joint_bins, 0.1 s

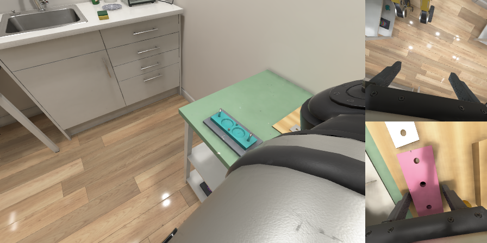R joints 60 139 -138 88 -41 32 -78, -162 -592 22, 0 0 -100, -21 -98 0, 72. L joints 139 49 -109 112 125 -97 60, 352 197 362, 0 0 -100, 0 100 0, 110. Torso joints 419. Base. Head -42 49. Camera 98 -52 489, 49 -44 -75, -67 -74 0

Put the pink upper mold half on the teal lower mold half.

128 128 128 128 128 128 128 74 128 128 128 128 128 128 128 255 128 128 128 128 128 128
